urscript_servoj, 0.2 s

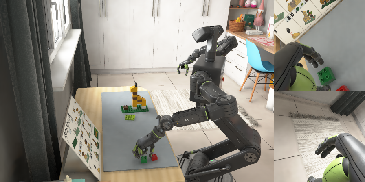R joints 51 119 -77 114 89 -27 17, 300 -556 91, 0 2 -100, 97 -24 0, 50, tips 15 14 124, 24 79 125, 6 79 126, -10 40 66, -21 39 60. L joints 85 128 -105 110 77 -36 15, 212 620 47, -1 0 -100, -89 -45 1, 45, tips 15 -16 124, 23 -77 125, 6 -76 125, -10 -40 66, -22 -39 60. Torso joints 304. Base. Camera -180 1697 911, 34 -85 -40, -92 -38 1
servoj([0.8903, 2.0762, -1.3434, 1.9861, 1.5470, -0.4697, 0.2935]) # right
rq_move(123) # right
set_thumb([0.015, 0.014, 0.124]) # right
set_index([0.024, 0.079, 0.125]) # right
set_middle([0.006, 0.079, 0.126]) # right
set_ring([-0.010, 0.040, 0.066]) # right
set_little([-0.021, 0.039, 0.060]) # right
servoj([1.4763, 2.2379, -1.8257, 1.9179, 1.3493, -0.6196, 0.2557]) # left
rq_move(136) # left
set_thumb([0.015, -0.016, 0.124]) # left
set_index([0.023, -0.077, 0.125]) # left
set_middle([0.006, -0.076, 0.125]) # left
set_ring([-0.010, -0.040, 0.066]) # left
set_little([-0.022, -0.039, 0.060]) # left
set_torso([0.304])
set_base([0.000, 0.000, 0.0000])

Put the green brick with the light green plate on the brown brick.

rq_move(124) # right
set_thumb([0.015, 0.015, 0.124]) # right
servoj([1.4781, 2.2335, -1.8385, 1.9129, 1.3436, -0.6090, 0.2576]) # left
rq_move(137) # left
set_thumb([0.015, -0.017, 0.124]) # left
set_index([0.023, -0.076, 0.125]) # left
set_little([-0.021, -0.039, 0.060]) # left
set_base([0.000, 0.000, -0.0001])
